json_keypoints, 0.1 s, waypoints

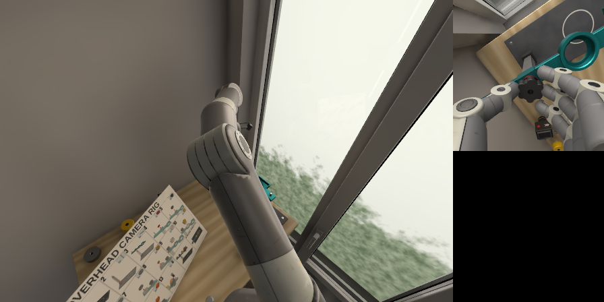R 672 196 262, 0 0 -100, -98 -18 0, 31, tips 0 -25 176, 30 21 177, 0 29 179, -30 22 177. Base. Camera 25 163 831, 76 5 -65, 7 -100 0
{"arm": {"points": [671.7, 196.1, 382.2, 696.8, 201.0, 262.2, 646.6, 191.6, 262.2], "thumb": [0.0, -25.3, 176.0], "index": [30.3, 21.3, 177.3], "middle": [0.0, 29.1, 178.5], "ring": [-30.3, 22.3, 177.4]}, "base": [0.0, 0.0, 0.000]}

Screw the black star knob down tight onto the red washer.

{"arm": {"points": [671.8, 195.5, 381.1, 689.0, 191.1, 261.1, 654.5, 199.0, 261.1], "thumb": [0.0, -22.2, 174.9], "index": [30.3, 22.3, 177.3], "middle": [0.0, 24.3, 177.5], "ring": [-30.3, 22.1, 177.4]}, "base": [1.0, 0.0, 0.000]}
